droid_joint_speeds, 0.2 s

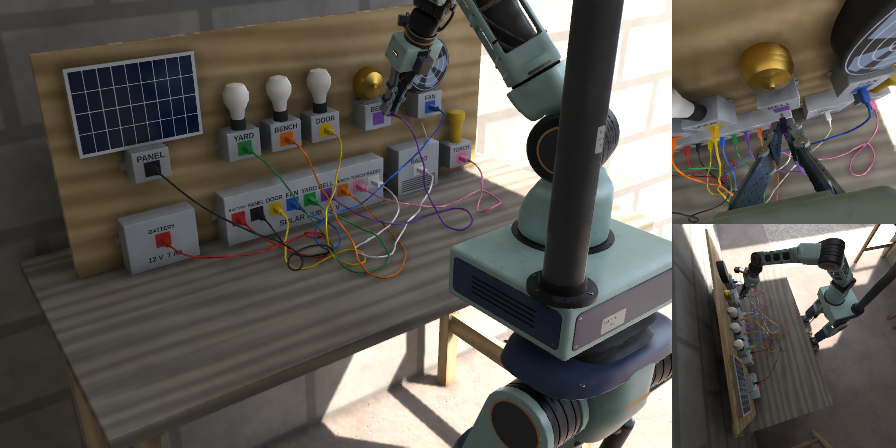R joints -23 35 -55 101 63 43 -61, 634 -147 259, 50 -1 -87, -2 -100 0, 11. Torso joints 405. Base. Camera -566 803 684, 75 -50 -43, -56 -83 -3

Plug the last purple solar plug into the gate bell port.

[0.08, 0.07, 0.12, 0.09, 0.19, -0.12, -0.20, 1.00, -0.001, 0.000, 0.000, 0.00]
